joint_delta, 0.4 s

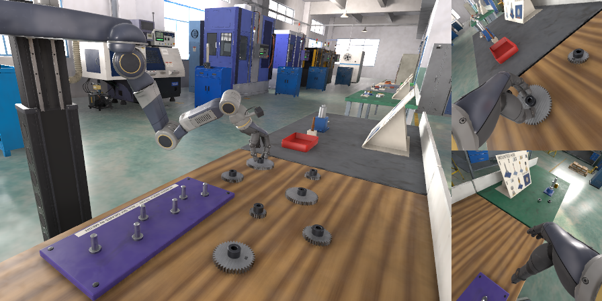R joints 52 96 -60 98 61 -115 109, 516 -301 301, 27 20 -94, 34 -93 -10, 96, tips 15 -12 123, 21 106 124, 4 106 125, -13 107 122, -28 104 102. L joints 64 29 -40 97 -8 -92 64, 445 512 34, 21 -2 -98, -9 -100 0, 31, tips 15 -22 124, 24 -67 126, 6 -69 125, -10 -40 66, -21 -39 60. Torso joints 573. Base. Camera 973 -281 379, -62 71 -33, 74 67 5

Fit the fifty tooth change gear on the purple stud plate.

L502491499495494513501488t500494500i500504499m500508500r499499501l501500500 B500500500
